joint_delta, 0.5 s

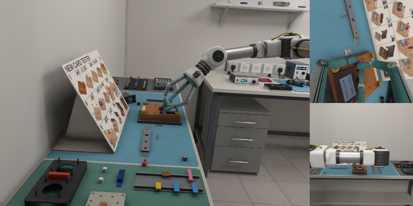R joints 105 85 -111 104 -81 35 -138, 616 -343 71, 63 34 -70, 73 -56 39, 16, tips 0 -19 200, -5 -3 187, -16 9 200. Torso joints 292. Base. Camera 486 633 398, 16 -94 -31, -98 -19 6

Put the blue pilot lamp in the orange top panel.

R594328466371508786578509t500501500i521512512m500500500 T499 B500500500
